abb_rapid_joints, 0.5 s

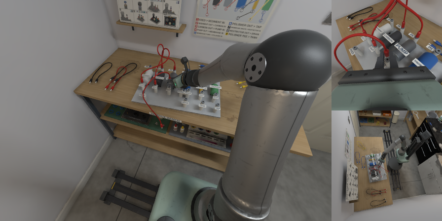R joints -17 24 6 114 100 30 -127, 558 327 934, 41 72 -57, 87 -50 -1, 14. Torso joints 420. Base. Camera 2 173 1422, 56 19 -80, 32 -95 0
MoveAbsJ [-16.7,24.1,5.6,113.9,99.9,29.9,-127.1], vmax, fine, tool0;
g_MoveTo 13.7;
Set_torso [420.0];
Set_base [0.0,0.0,0.0];

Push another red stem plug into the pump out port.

MoveAbsJ [-16.8,25.2,5.6,114.7,104.1,30.7,-131.8], vmax, fine, tool0;
g_MoveTo 0.7;
Set_base [0.0,0.2,0.0];
